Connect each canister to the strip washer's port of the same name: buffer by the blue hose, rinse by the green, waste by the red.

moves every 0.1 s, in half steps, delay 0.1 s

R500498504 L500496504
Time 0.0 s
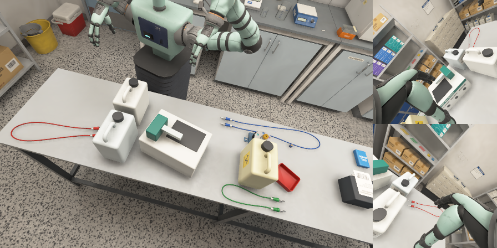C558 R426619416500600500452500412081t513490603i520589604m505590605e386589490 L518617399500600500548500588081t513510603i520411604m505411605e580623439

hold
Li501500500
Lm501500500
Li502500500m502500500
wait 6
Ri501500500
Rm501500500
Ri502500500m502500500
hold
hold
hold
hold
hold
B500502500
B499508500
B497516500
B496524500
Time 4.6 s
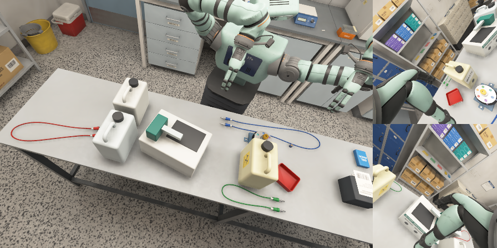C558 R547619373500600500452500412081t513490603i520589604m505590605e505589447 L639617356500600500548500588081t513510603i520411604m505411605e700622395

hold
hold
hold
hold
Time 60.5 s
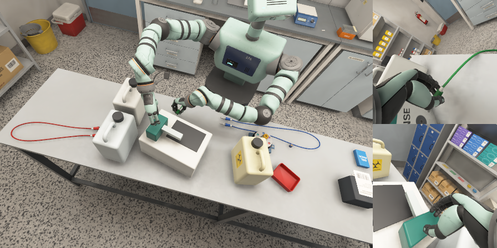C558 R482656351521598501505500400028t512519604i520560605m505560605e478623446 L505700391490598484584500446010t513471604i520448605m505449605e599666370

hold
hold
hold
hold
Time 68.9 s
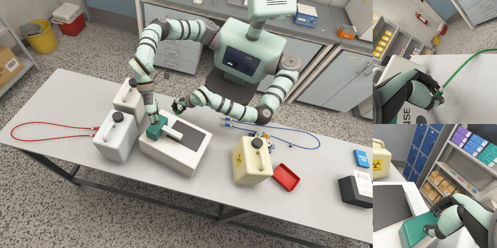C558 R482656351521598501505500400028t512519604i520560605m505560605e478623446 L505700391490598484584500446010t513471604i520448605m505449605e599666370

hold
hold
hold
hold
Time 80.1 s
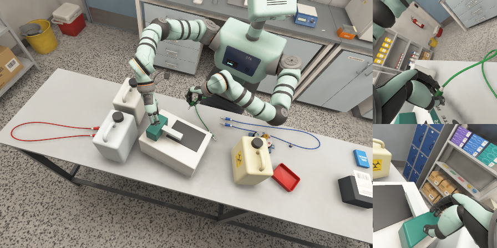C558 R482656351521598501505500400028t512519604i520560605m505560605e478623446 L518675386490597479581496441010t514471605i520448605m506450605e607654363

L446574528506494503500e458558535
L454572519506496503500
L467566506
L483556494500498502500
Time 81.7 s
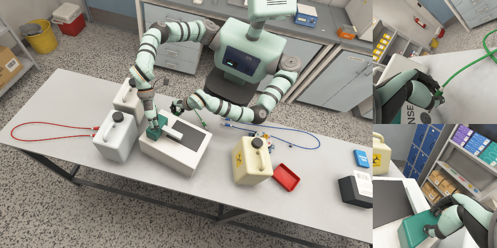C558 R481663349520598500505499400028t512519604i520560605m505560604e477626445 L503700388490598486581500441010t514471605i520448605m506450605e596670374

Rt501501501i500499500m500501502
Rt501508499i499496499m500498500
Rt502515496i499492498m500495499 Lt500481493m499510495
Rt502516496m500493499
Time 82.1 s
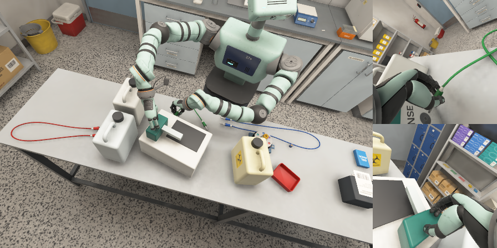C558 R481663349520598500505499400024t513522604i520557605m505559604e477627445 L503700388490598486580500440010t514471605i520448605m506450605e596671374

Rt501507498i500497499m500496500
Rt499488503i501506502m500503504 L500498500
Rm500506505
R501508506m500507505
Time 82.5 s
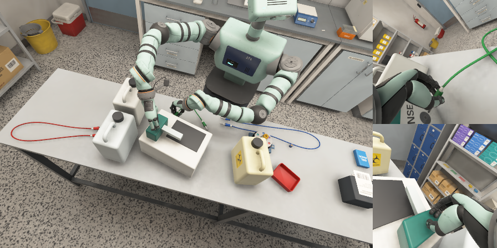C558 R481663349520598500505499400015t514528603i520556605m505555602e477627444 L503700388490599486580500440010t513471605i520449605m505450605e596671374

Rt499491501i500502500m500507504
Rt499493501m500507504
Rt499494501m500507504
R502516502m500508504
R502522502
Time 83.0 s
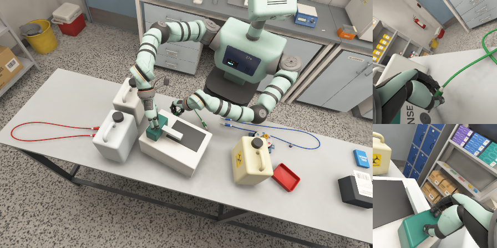C558 R481663349520598500505499400026t513519604i520559605m505557604e477627445 L503700388490598486580500440010t513471605i520449605m505450605e595671374

R502526502m500509504
R502532500m500509504
Rm500509504
Rm500510504
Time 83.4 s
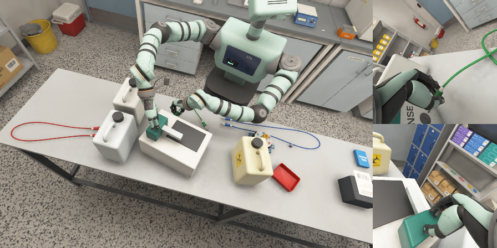C558 R481663349520598499505498400026t513519604i520559605m505558604e477627444 L503700388490598486580500440010t513471605i520449605m505450605e595671374

Rt499495501
Rm500511505
hold
R502534500m501512505 L496500496
R502536500 L495500491500498500500
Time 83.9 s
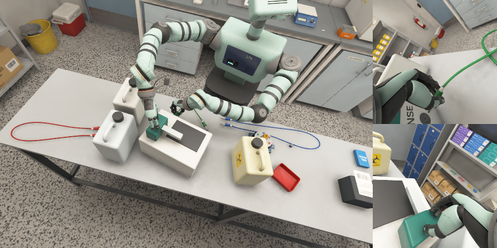C558 R481663349520598500505499400026t513519604i520559605m505558604e478627444 L503700388490598486580500440010t513471605i520449605m505450605e595671374

Rm501513505 L493500489500496500500
Rt499494501 L493500489
Rm500513505 L495500489
Rm500514505 L495498487
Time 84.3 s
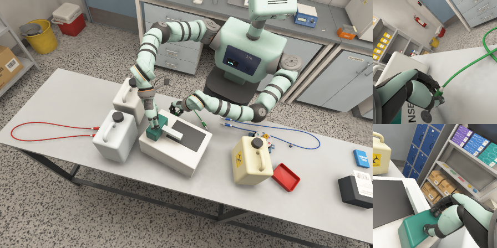C558 R481663349520598499505498400026t513520604i520559605m505558604e477627444 L502700386490598486581500442010t513471605i520449605m505450605e594670375

L495498489
Rm501515505 L497500492
L497500494
Rm501516505 L497498494
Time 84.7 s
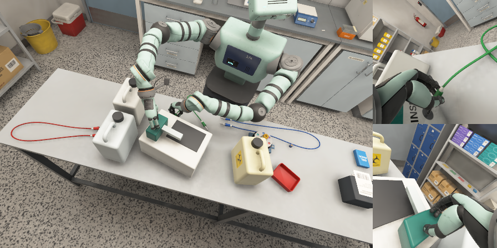C558 R481663349520598499505498400026t513520604i520559605m505558604e477627444 L501700385490598485581500442010t513471605i520449605m505450605e594670375

Rt499493501 L497498494
L497500494
Rm501517506 L497500494
Rt499492501 L497498492
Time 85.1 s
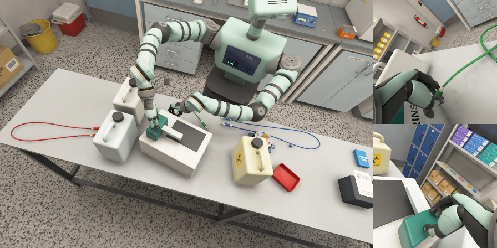C558 R481663349520598499505498400026t513520604i520559605m505558604e477627444 L500700384490598486581500442010t513471605i520449605m505450605e593670375

L497498492
Rm501518506 L497500492i499508497m499509496
L497500492
Rm500519505 L495498489
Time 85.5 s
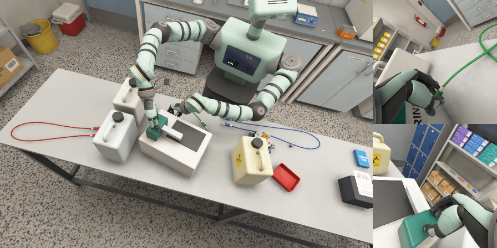C558 R481663349520598499505498400026t513520604i520559605m505558605e477627444 L500700383490598486581500442010t513471605i520449605m505450605e593669376

Rt499492501 L495498487
Rm500520505 L495500487
L498500496
Rm501519505 Lt498482493
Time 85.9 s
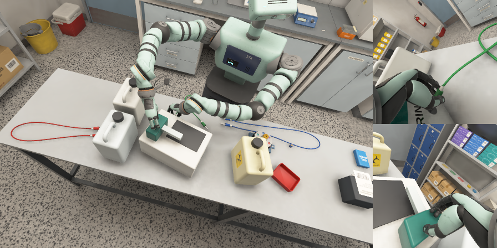C558 R481663350520598499505498400027t513519605i520559605m505559605e477627444 L499700382490598486581500442010t514471605i521448605m504450605e592669376

Rm501519505
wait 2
Rm501520505
R502538496t500497500 Lt498483494m500508497
Rt500499500 L499502492t497487496i499505498m501506498
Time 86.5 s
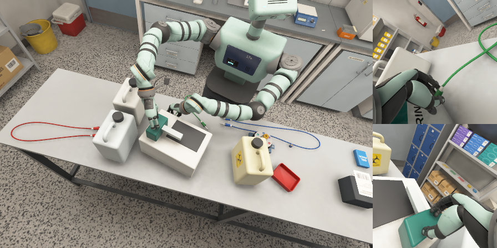C558 R481663350520598499505498400032t512514605i520559605m505559605e477627444 L499700382490598485581500442010t514471605i521448605m504450605e592669376

L495502487502502500500
R502538496t500501500 L495502487t497485495i498507498m500507497
Rt500502500 Lt497483494m499508496
Rt500502500 L497504490t497482493i498509497m499509496
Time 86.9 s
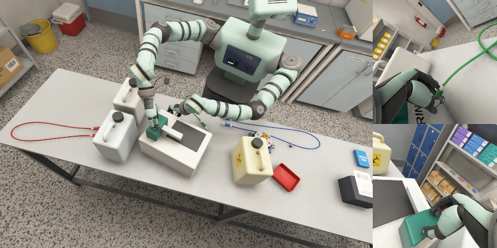C558 R481663350520598499505498400032t513515605i520559605m505560605e477627445 L499700382490598486581500441010t514471605i521447605m505450606e592669376

Rt500503500
L497502490t496482493
Rt500504500 Lt497488496i499506498m500506498
Lt499497500i500501500m500501500
Rt500505499m501517504 Lt500501500i500499500m500499500
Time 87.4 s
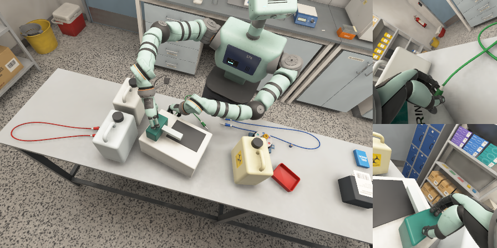C558 R481663350520598498505498400032t513516605i520559605m505561605e477627445 L499700382490598486581500441010t515471605i520447605m505449606e592669376

Rt500506499 Lt500501500i500499500m500499500
Lt499502500i500498500m500498500
Rt499506500m500517505 Lt499502500i500497500m500497500
hold
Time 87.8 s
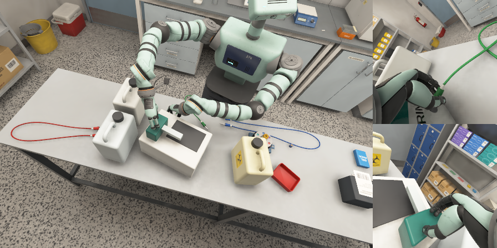C558 R481663350520598499505498400030t513517604i520559605m506560605e477627445 L499701381490598486581500441015t515474605i521445605m505447606e592669376

Rt499505500m500517505 Li500499500
Rt500505499 Li500502500
Rm500516505
L500500496
L504500504496492502500
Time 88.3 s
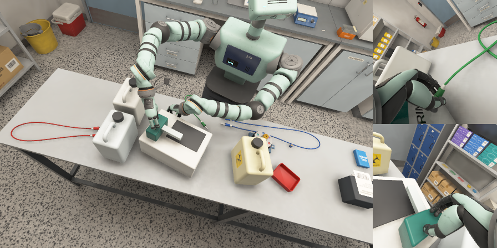C558 R481663350520598499505498400027t513520604i520559605m505560605e477627445 L499701381490598486581500441017t514475605i521445605m505445606e592669376

L507498511491486505500
L507498509491486507500t500501500
Rt499501500 L505498507491488507500t499502499
Lt499501499
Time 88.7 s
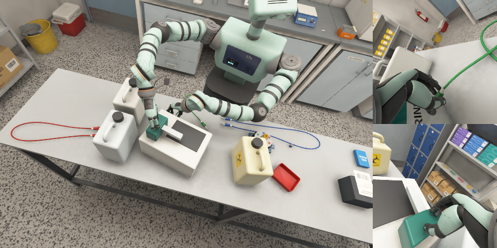C558 R481663350520598498505497400025t513521604i520559605m505559604e477627445 L500700383488597480585500448017t514475605i520446605m505445606e595670374

Rt499500501 L500500498500498500500
Rt499499501 Lt499499500i500501500m501502499
Lt499495500i500505500m501506499
Rt499498500
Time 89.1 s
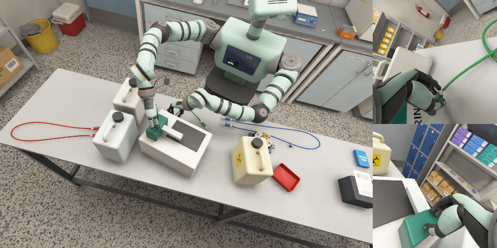C558 R481663350520598498505497400025t513522604i520559605m505559605e477627445 L500700384487596477587500451018t514476604i520446605m505446606e596671374

Lt500495500i499505500m500505500
Rt499497500 Lt500501500i499505500m500499500
Rt499497501 Lt500497499i499503500m499502499
Rt499496501 Lt503474489i498511495m499512494
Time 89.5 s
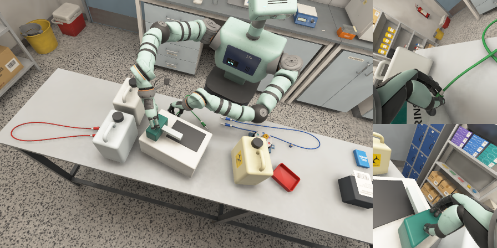C558 R481663350520598498505497400025t513521604i520559605m505559604e477627445 L500700384487596477587500451011t513473605i520451606m506449606e596671374

Lt506459476i496519490m498520489
Rt499495501m501518505 Lt505462477
Li496519490m498519489
Rt499494501 L498502496t505464477
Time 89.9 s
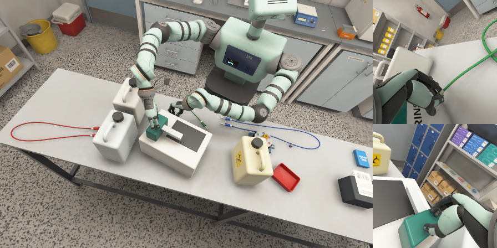C558 R481663350520598498505497400025t513521604i520559605m505559604e477627445 L500700384487596477587500451005t513469604i521453605m506451605e596670374

Lt505463476i495520490m497521488
Rt498493501 Lt505466480i497518491m498519490
Lt504470484i497516493m499517491
Rt498492501 L495502487t503474488i497514495m498515493
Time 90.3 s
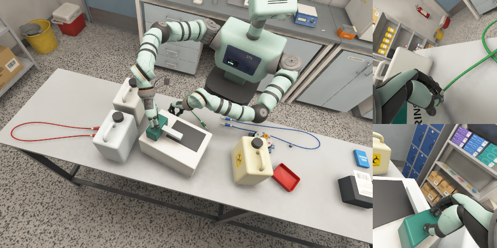C558 R481663350520598499505498400025t513521604i520559605m505559604e477627445 L500700384487596477587500451005t513469604i520453605m506451605e596670374

L492502479t502479491i498511496m499512494
Rt498491501m501518505 L493504473t502483494i500509497m502509496
L493506471t500489496i499506497m502507497
Rt499491501 L493506469t499491498i499506498m501505498
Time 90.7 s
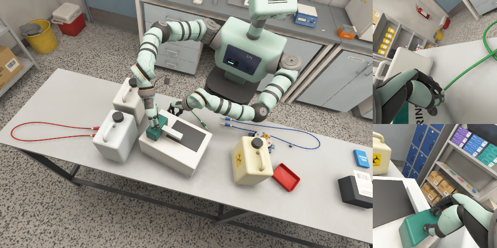C558 R481663350520598498504497400027t513521604i520559605m505561605e477628445 L500699384487597478587500450005t515469604i521452606m504451605e595670374

R501540492m501515505 L493508469
Rt499492501m501514505 L495510471t497493498i497507498
Rm501514505 L495510471
L493510469t495495498
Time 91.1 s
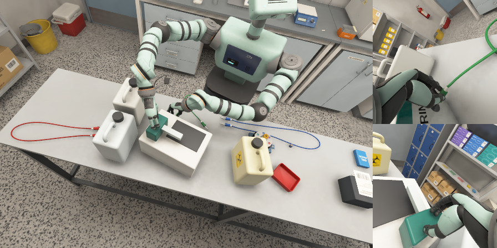C558 R481663350520598498504497400029t512518605i520559605m505561605e477627445 L499698381487597478587500450006t517468604i521450606m505450606e595669374

Rm501513505 L493512471
Rt500495500 L493514473
L493514473
Rt500498500 L495514475
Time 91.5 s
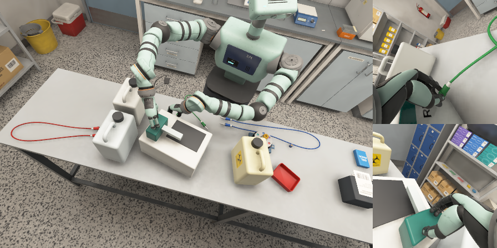C558 R481663350520598498504497400033t512515605i520559605m505561605e477627445 L498698378487597478587500450004t516468604i521448607m505456604e594669375

Rt501500500m501513505 L496512479t500496499m500499501
Rt500501500 L499508478t501496499
R503542492t500502500 L497508475t501495498m500498502
Rt500503500m501512505 Lt500494498i498510497
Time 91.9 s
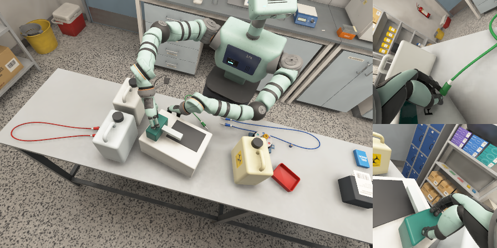C558 R481663350520598498505497400033t512514605i520559605m506561605e477627445 L497699377487597478587500450000t513465603i521448607m505458602e593668375

Rt501503500 L497510475t500494498m500499501
Rt501504500 Lt500493498i498511497
Rm501510505 Lt501493497i498512496m500500501
Rt501505500 Lt501492497m500501500
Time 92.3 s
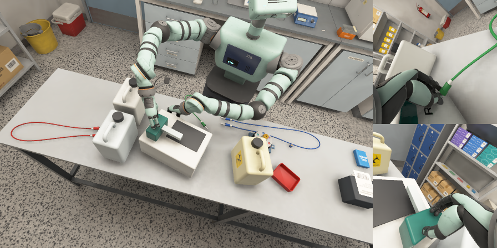C558 R481663351519598498504497400032t512516605i520559605m506562606e477628445 L497699377487597478587500450000t514463602i521448607m505458602e593668375

R503532494506498499500m501509504 L496506481t501491497i497513496
R504520500502500500500t501503499i500502500m501511504 L497502490500500500500i497512496m500502500
R504516502502500500500t500499499i500504500m500513503 L499502492502500500500t500496499i499505499m500501500
Rt500497500 L499502492t500500499i500499500m500499500
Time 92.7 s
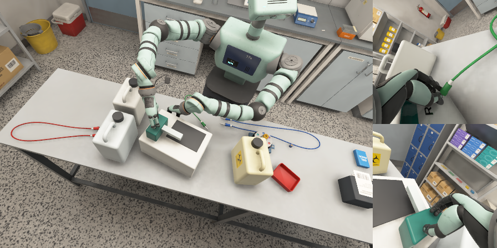C558 R481663351519598496504495400029t513520604i520560605m506563606e476627447 L497699377487597478587501450000t514463603i521449607m505459603e593668375

R504516498504498498500t500496500 Lt500501500m500498500
Lt500502500i500498500m500497500
Lt500502500i500498500m500496500
Rm501511502 Lt500504500i500496500m500494501
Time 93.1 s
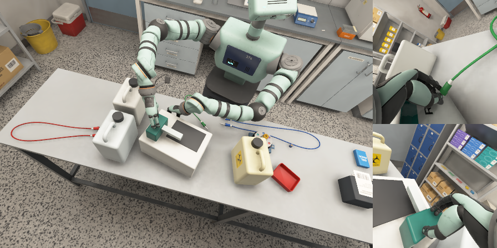C558 R481663351519598496504495400035t513516604i520563605m505564606e475627448 L497699377487597479587501451000t514464603i522446607m505458602e593668375

Lt499514501i499492499m501484503
R502516498 Lt498519501i499494498m501479503
Lt499513501i499497499m500476504
Lm499479503
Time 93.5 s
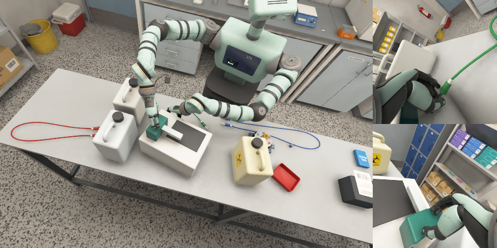C558 R481663351519598496504495400035t513516604i520563605m506564606e475627448 L497699377487597479587501450023t513479604i521440606m506447602e593668375

Rm501510501 Lt500500501m498484503
Rm500509501 Lm497488503
R502506496t499500501 L498494496
R502492496 L500486498m497492503
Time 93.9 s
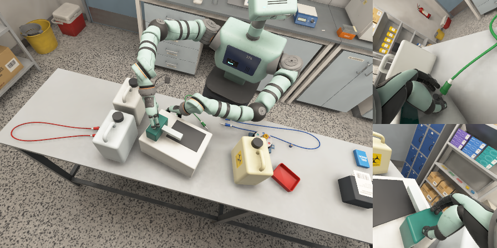C558 R481663351519598496504496400037t513516604i520563605m506567606e475627448 L497699377487597479587501450030t513481605i520440606m506436604e593668375

R502476498t500503500i500498500m500501500 L497476508
R502462502t501510498i499495499m500490498 L496466520i500501500m497496502
R504460504t501517496i499492499m499486497 L494462532m497499501
R505470507t500497500i500502500m500495499 L496466538m500505500
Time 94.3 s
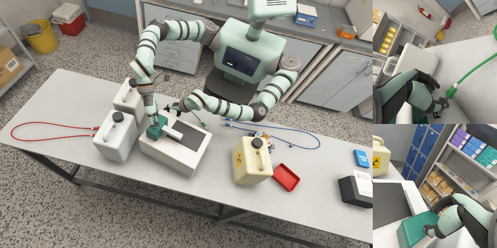C558 R481658350519598498505497400029t513521604i520560605m506566606e476625448 L496694379487597479587501450033t513481605i520440606m504430607e593666374

R506484505 L496474534m502509498
L497482524m502508498
L499490512
L502496504
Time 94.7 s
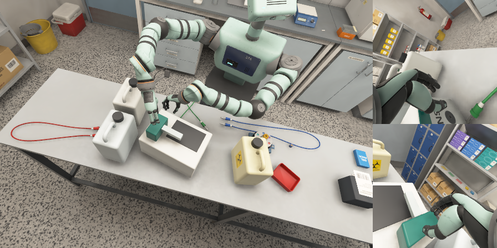C558 R481655351519598498505497400033t513517604i520563605m506563605e477623447 L495689385487597478587501450028t513481605i520441606m505439606e590663375

Lm500501500
hold
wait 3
L504498502
hold
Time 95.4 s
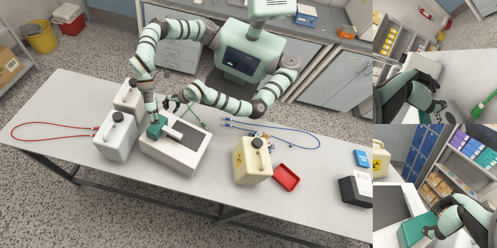C558 R481655351519598498505497400034t513516604i520563605m506563605e477623447 L495689386487597479587501450028t513481605i520441606m505440605e590663376

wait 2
L504498502500502500500e503482494
Le506456485
Le506442485
Le505440489
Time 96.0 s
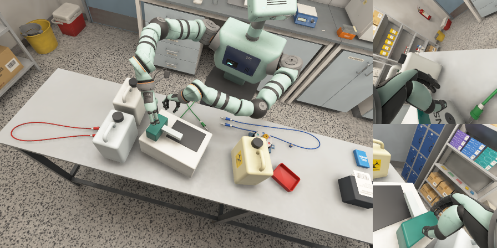C558 R481655351519598498505497400034t513516604i520563605m506563605e477623447 L495689386487597479586501450028t513480605i520441606m505440605e591658374

Le503438494
L504496500e500446500
Le498470502
hold
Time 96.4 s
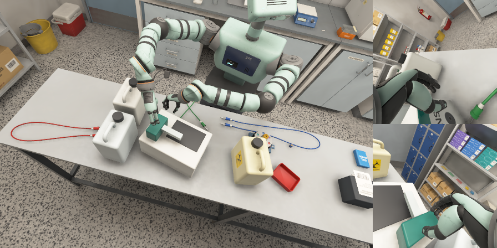C558 R481655351519598498505497400034t513516604i520563605m506563605e477623447 L495689386487597478586501450028t513480605i520441606m505440605e592644372

hold
hold
hold
L518514498502498500500
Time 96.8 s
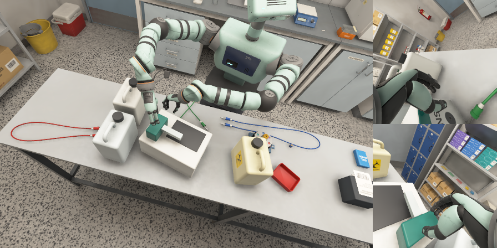C558 R481655351519598498505497400034t513516604i520563605m506563605e477623447 L495689386487597479586501450028t513480605i520441606m505440605e592643372

L533532492502496498500
L542542487502494496500
L544548487504494496500
L533544492
